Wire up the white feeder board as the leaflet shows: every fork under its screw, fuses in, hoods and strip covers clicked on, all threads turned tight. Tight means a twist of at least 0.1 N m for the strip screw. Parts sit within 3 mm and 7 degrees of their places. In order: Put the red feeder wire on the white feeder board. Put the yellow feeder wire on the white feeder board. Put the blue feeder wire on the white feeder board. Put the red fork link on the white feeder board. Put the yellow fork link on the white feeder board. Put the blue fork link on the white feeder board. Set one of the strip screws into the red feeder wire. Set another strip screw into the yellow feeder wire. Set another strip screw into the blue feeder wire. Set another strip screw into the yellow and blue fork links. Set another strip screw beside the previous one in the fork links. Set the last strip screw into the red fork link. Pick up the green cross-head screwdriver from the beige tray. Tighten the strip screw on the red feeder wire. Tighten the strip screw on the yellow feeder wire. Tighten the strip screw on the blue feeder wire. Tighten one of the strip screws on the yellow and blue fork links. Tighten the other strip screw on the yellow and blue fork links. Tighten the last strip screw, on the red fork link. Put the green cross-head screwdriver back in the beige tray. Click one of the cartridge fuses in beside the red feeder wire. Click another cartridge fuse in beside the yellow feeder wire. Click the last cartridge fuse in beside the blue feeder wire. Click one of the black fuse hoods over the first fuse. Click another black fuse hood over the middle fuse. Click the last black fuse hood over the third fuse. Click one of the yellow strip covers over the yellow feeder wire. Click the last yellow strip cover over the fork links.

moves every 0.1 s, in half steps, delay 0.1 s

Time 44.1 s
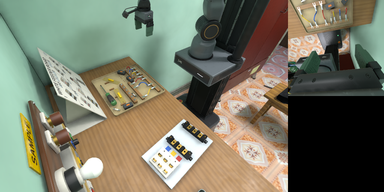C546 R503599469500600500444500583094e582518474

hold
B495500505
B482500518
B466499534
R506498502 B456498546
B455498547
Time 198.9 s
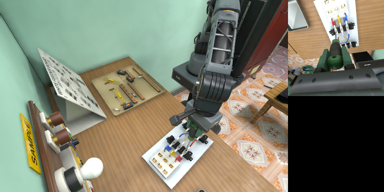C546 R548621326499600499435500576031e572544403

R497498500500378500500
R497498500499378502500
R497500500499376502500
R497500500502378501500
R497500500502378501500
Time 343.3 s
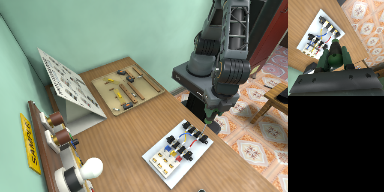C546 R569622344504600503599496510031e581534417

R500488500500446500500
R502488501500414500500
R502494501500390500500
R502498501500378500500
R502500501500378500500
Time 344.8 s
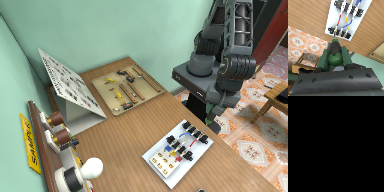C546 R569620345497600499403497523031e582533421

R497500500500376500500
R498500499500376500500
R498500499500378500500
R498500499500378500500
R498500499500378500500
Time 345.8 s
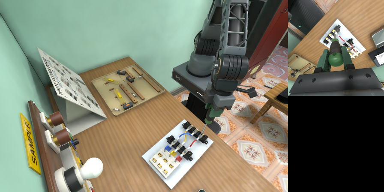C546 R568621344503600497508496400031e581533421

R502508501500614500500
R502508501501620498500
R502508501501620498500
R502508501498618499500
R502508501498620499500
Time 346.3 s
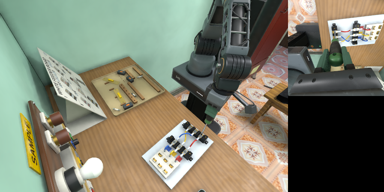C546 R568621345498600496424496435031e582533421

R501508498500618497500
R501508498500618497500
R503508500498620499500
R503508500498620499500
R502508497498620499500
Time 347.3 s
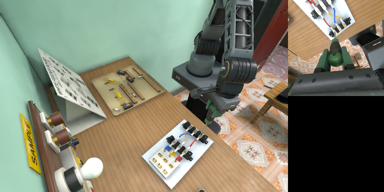C546 R569621344497600504487496599031e582534418

R497508498499620502500
R498508496500618500500
R497508498499620502500
R497508500499620502500
R497508500499612502500
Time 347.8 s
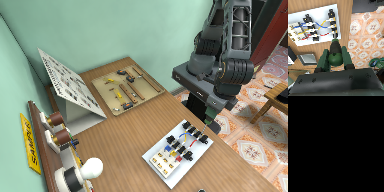C546 R569621344502600505580496559031e581534417

R497508500500570500500
R498508499500528500500
R500508500
hold
R500506500499498502500
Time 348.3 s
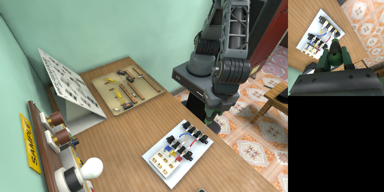C546 R569621344504600503599496511031e581534417

R500496500500476503500
R500488500502448501500
R500486500500416500500
R502492501500392500500
R502498501500382500500
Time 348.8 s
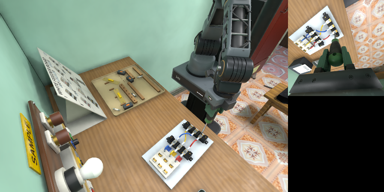C546 R569619344502600504589496545031e581534418

R502500501500378500500
R500500503500378500500
R500500503500378500500
R499500502500378500500
R499498502500378500500
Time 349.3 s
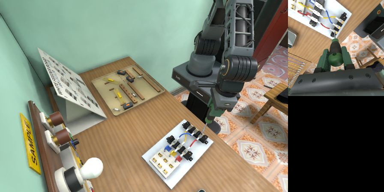C546 R569619344498600504500496600031e582534419

R499498502500378500500
R500500503500376500500
R499500502502376501500
R497500500502378501500
R497500500500376500500
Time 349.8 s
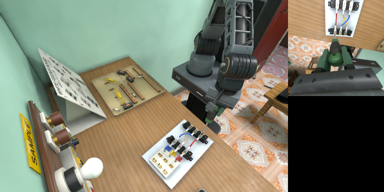C546 R569619345496600499410497544031e583533421

R499500502500378500500
R499498502500376500500
R498500499500378500500
R498500499500378500500
R498500499500378500500
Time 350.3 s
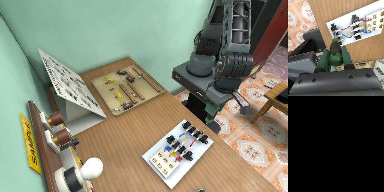C546 R568619345499600496422497438031e582532422

R498498499500378500500
R498500499500384500500
R500508500500426500500
R500514500500480500500
R500510500500542500500
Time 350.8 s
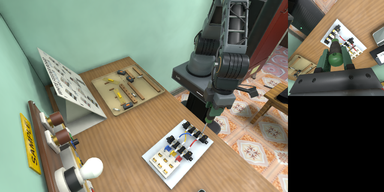C546 R568620344503600497508497400031e581533421

R500504503500590500500
R502502501500612500500
R502502501500618500500
R502502501501618498500
R502502501501618498500
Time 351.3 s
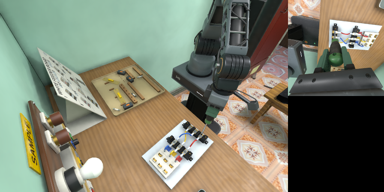C546 R568621345499600496439496421031e582533421

R502502501500616500500
R503502500500616500500
R503502500498618499500
R501502498498618499500
R501502498498618499500
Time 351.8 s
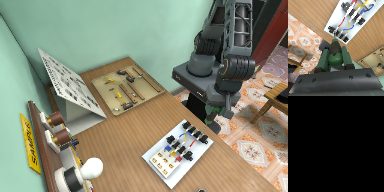C546 R569621345496600499401496516031e583533420

R501502498498616499500
R501502498498616499500
R500502497498618499500
R500502497498618499500
R500502497498618499500
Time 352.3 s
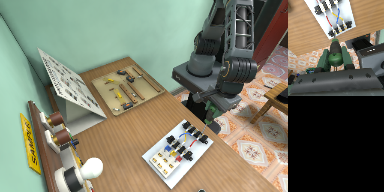C546 R569621344497600503467496594031e582534418

R500502497497618500500
R500502497499618502500
R498502499499616502500
R497502500497616500500
R497502500497616500500
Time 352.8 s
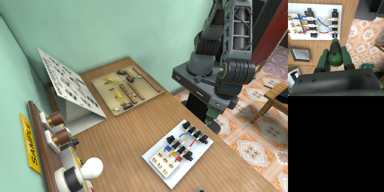C546 R569621344501600505567496574031e581534417

R498502499500610500500
R498502499500570500500
R498502499500528500500
hold
hold
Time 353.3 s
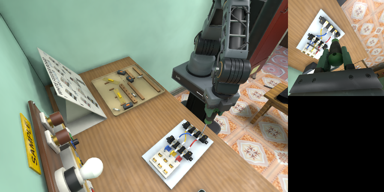C546 R569621344504600503599496510031e581534418

R500494500499474502500
R500486500499444502500
R500488500499414502500
R502494501500390500500
R502498501500380500500
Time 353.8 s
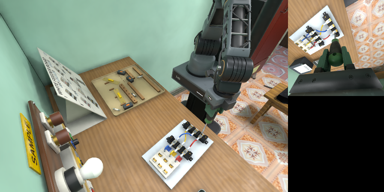C546 R569620344502600503590497544031e581534418

R502498501500378500500
R500500503500378500500
R500500503502378501500
R500500503502378501500
R502500501500378500500
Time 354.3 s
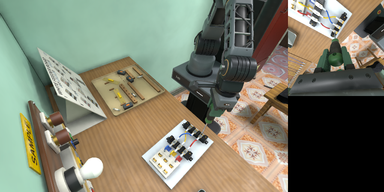C546 R569620344498600503500497600031e582534419

R499500502500378500500
R499498502500376500500
R499498502500378500500
R497498500500378500500
R497500500502378501500
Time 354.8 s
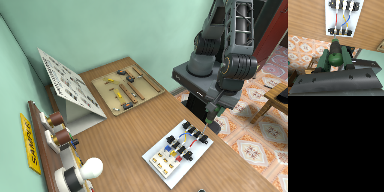C546 R569619345496600499410497543031e583533421

R499500502502378501500
R499500502500378500500
R497500500500376500500
R498500499500376500500
R498500499502378501500
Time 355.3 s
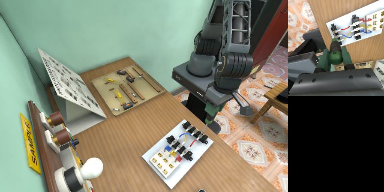C546 R568620345499600496422497438031e582532422

R498500499502378501500
R497502500502384501500
R500508500500426500500
R500514500500480500500
R500516500500542500500
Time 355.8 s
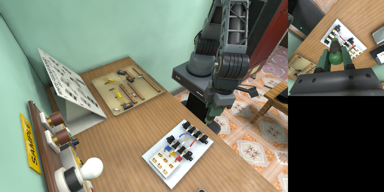C546 R568619344503600497508497400031e581533421

R500516500500590500500
R502516501500614500500
R502516501500620500500
R502516501500620500500
R502516501500620500500
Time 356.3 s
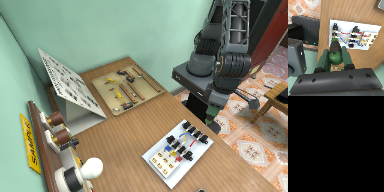C546 R568619345500600496440497420031e582532422

R502516501500620500500
R503516500500620500500
R503516500500620500500
R501516498501620498500
R501516498501620498500
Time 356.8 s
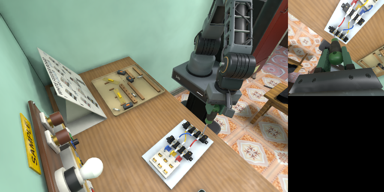C546 R569620345496600498401496515031e583533421

R501516498501620498500
R503516500500620500500
R501516498498618499500
R500516500498620499500
R500516497498620499500
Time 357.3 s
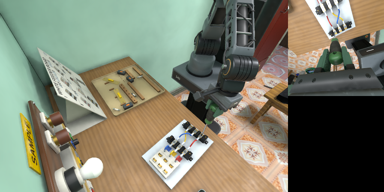C546 R569620344496600503466496594031e582534419

R500516497498620499500
R500516497500620500500
R498516499498620499500
R498516499498620499500
R498516499498620499500
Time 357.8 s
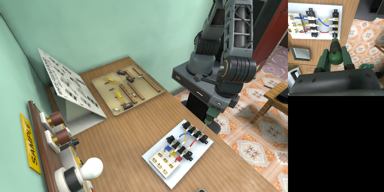C546 R569620344500600505566496575031e582534418

R498516499500610500500
R500516500500572500500
R499516502500530500500
hold
R500516500
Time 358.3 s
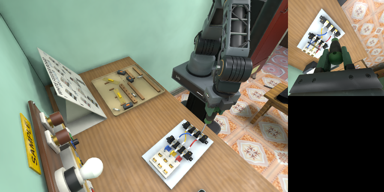C546 R569620344503600503599497511031e581534418

R500514500500498500500
R502504501500476500500
R502494501500450500500
R502490501500416500500
R502492501500392500500
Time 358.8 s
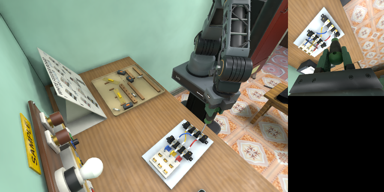C546 R569620344503600503596496528031e581534418

R500498500500380500500
R500500500500378500500
R502500501500378500500
R502500501500378500500
R502500501500376500500
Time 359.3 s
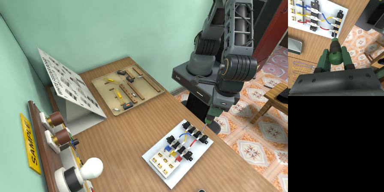C546 R569619344499600504523496597031e582534419

R500500503500378500500
R499500504500378500500
R499498502500376500500
R497498500502376501500
R497500500502378501500
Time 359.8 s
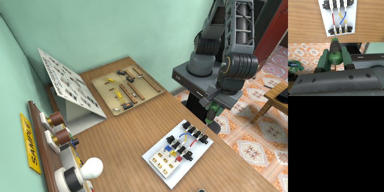C546 R569619345496600500422497563031e583533421

R499500502500376500500
R499500502500376500500
R497500500500378500500
R498500499500378500500
R498500499500376500500
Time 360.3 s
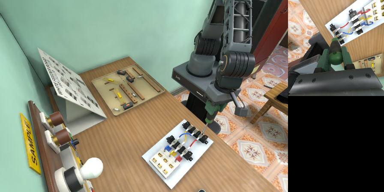C546 R569619345498600497410497457031e582532422

R498500499500376500500
R498500499500376500500
R498500499500386500500
R500506500500428500500
R500514500500480500500
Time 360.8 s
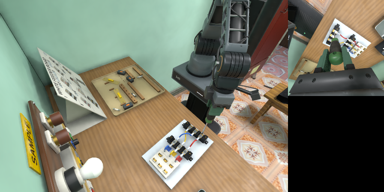C546 R568619344502600497498497400031e582533422

R500512500500534500500
R500506503500574500500
R502506501500594500500
R502506501500598500500
R502506501500598500500
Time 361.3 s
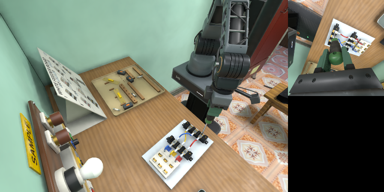C546 R568620345501600496466497406031e582533421

R502506501500598500500
R502506501500598500500
R500506500498592499500
R500506500498560499500
R500506500500524500500
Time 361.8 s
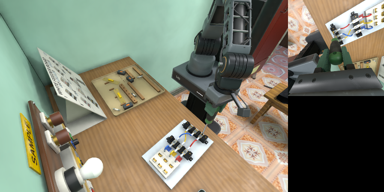C546 R569620345497600497407496464031e582533422

R500506500500506500500
hold
R500504500
R500492500500498500500
R500478500500490500500
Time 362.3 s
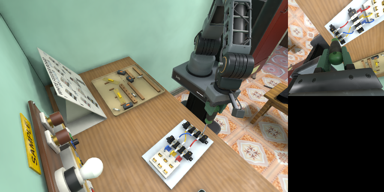C546 R569620345497600497404497474031e582533422

R500478500500460500500
R500488500500426500500
R500498497500408500500
R500498497500402500500
R498500499500400500500
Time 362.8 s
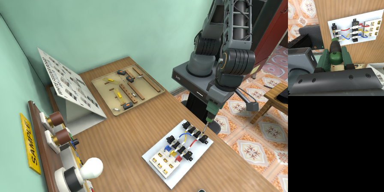C546 R569617344499600496431497427031e582532423

R498500499500400500500
R498500499500400500500
R500498497500400500500
R500500497500400500500
R500500500500402500500
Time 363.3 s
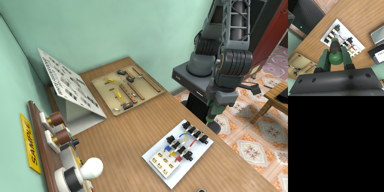C546 R568616344503600497516497401031e582532422

R499500502500412500500
R500498500499428502500
R500500500500456500500
hold
R500500500500498500500
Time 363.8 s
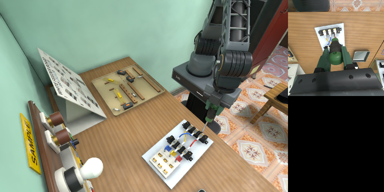C546 R568617344504600499570497429031e581533421

hold
R500500500
R499508502
R499518502
R500520500
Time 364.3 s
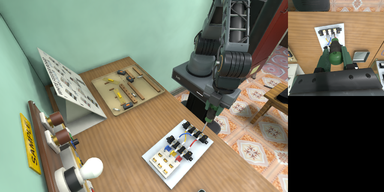C546 R568618344504600499570497429031e581533421

R500516500500506500500
R500508500500534500500
R499506502500566500500
R499506502500584500500
R500506503498582499500
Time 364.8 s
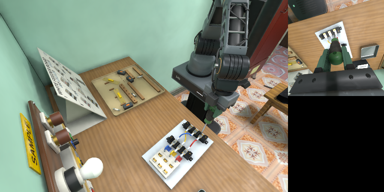C546 R568620344503600498545497411031e581533420

R502506501498552499500
hold
hold
R500506500
R500506500501506498500
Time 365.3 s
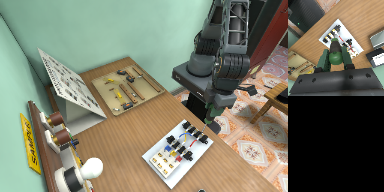C546 R568620344502600497515496401031e582533421

R500504500500534500500
R502502501500566500500
R502502501500582500500
R500500503501580498500
R500500503501552498500
